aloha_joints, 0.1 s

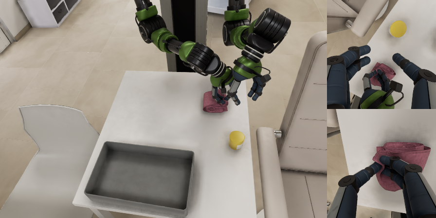R joints -41 22 83 38 -76 122, 468 213 47, 2 13 -99, 14 -98 -13, 0, tips 0 -8 145, 12 5 146, -12 5 146. L joints 12 17 113 35 -104 123, 575 270 171, 14 9 -99, 53 -85 0, 40, tips 0 29 146, 12 -28 147, -12 -28 147. Torso joints 603. Base. Camera 1142 146 765, -63 -18 -75, -15 98 -11
[0.205, 0.305, 1.973, 0.611, -1.809, 2.153, 0.32, 0.000, 0.029, 0.146, 0.012, -0.028, 0.147, -0.012, -0.028, 0.147, -0.708, 0.375, 1.451, 0.668, -1.330, 2.128, 0.00, 0.000, -0.008, 0.145, 0.012, 0.005, 0.146, -0.012, 0.005, 0.146, 0.603, 0.000, 0.000, 0.000]

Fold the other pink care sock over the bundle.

[0.204, 0.305, 1.973, 0.611, -1.809, 2.154, 0.32, 0.000, 0.029, 0.146, 0.012, -0.028, 0.147, -0.012, -0.027, 0.147, -0.714, 0.379, 1.438, 0.672, -1.313, 2.119, 0.20, 0.000, -0.024, 0.146, 0.012, 0.023, 0.147, -0.012, 0.023, 0.147, 0.603, 0.000, 0.000, 0.000]
